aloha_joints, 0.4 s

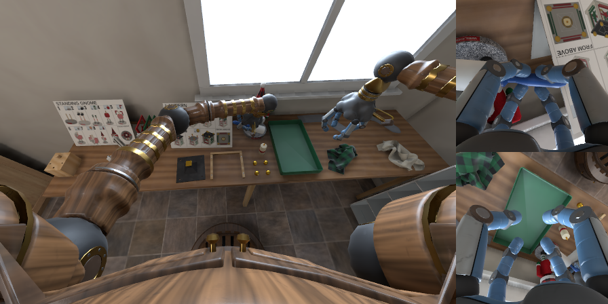R joints 81 98 -94 114 96 -82 -43, 565 -493 344, 1 0 -100, 25 97 0, 54, tips 0 -37 179, 37 1 179, 0 37 179, -37 0 179. L joints 0 70 -90 72 44 -97 28, 771 -93 164, 37 33 -87, -70 71 -3, 25, tips 0 22 177, 20 4 177, 0 -23 177, -24 -5 177. Torso joints 402. Base. Head 0 57. Camera 108 -4 869, 54 0 -84, 0 -100 0
[-0.007, 1.230, -1.564, 1.248, 0.764, -1.686, 0.487, 0.13, 0.000, 0.022, 0.177, 0.020, 0.004, 0.177, 0.000, -0.023, 0.177, -0.024, -0.005, 0.177, 1.419, 1.717, -1.645, 1.993, 1.667, -1.436, -0.755, 0.28, 0.000, -0.037, 0.179, 0.037, 0.001, 0.179, 0.000, 0.037, 0.179, -0.037, 0.000, 0.179, 0.402, 0.000, 0.000, 0.000, -0.001, 0.993]

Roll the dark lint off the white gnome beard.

[-0.024, 1.261, -1.526, 1.259, 0.782, -1.733, 0.483, 0.05, 0.000, 0.004, 0.166, 0.000, -0.012, 0.165, 0.011, -0.002, 0.163, -0.006, 0.013, 0.166, 1.419, 1.717, -1.645, 1.992, 1.667, -1.436, -0.755, 0.28, 0.000, -0.037, 0.179, 0.038, 0.001, 0.179, 0.000, 0.037, 0.179, -0.037, 0.000, 0.179, 0.402, 0.000, 0.000, 0.000, -0.001, 0.993]
